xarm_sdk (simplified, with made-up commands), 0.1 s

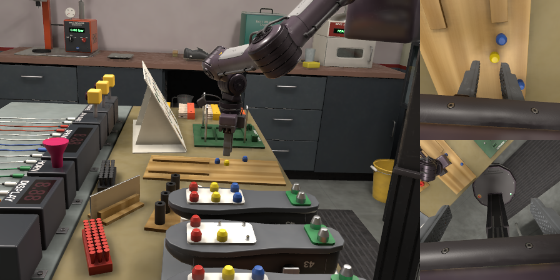R 376 23 589, 0 0 -100, 0 -100 0, 110. L 391 260 60, 0 0 -100, 41 -91 0, 27. Base. Camera -239 1269 487, 54 -78 -32, -81 -58 5
right.set_servo_cartesian([376.3, 22.7, 589.4, 180.0, -0.1, 0.0])
right.set_gripper_position(850)
left.set_servo_cartesian([391.3, 259.7, 59.7, 179.9, 0.1, 24.5])
left.set_gripper_position(211)
base.move(0.0, 0.0, 0.0)

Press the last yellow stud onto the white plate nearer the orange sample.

right.set_servo_cartesian([376.3, 22.9, 589.3, 179.9, 0.0, 0.0])
left.set_servo_cartesian([395.3, 253.9, 52.3, 179.8, 0.0, 24.6])
base.move(0.0, 0.1, 0.0)
